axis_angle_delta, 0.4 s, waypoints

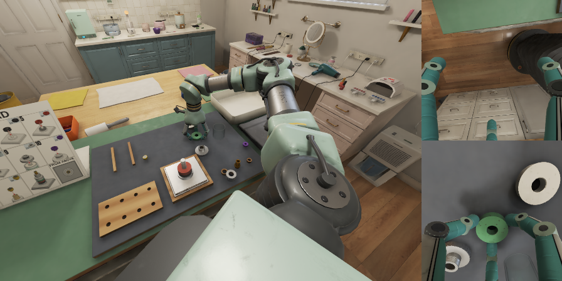R 477 -449 33, 0 0 -100, -26 -97 0, 46, tips 0 -30 147, 27 15 147, -27 16 147. L 367 355 261, 0 0 -100, 0 -100 0, 142, tips 0 82 147, 71 -41 147, -71 -41 147. Base. Head -51 45. Camera 76 -63 550, 44 -55 -71, -77 -63 0

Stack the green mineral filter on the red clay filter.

right position: -1.8 2.8 2.8; rotation: 0.06 0.17 0.98 0.5; gripper: 2.9; thumb: 0.0 1.1 -0.4; index: -1.5 -0.8 -0.6; middle: 1.4 -0.8 -0.6
left position: 0.0 0.0 0.0
base: 0.0 0.0 0.0
